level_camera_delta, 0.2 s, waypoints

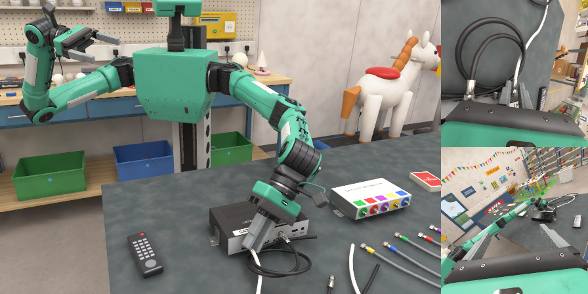R -331 114 955, 94 19 -29, -34 31 -89, 110. L 73 453 541, -49 74 -46, -71 -64 -28, 15. Camera 492, 1 40 92, 100 -1 0

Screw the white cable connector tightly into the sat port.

R501500500500500500500 L499501500503499486510
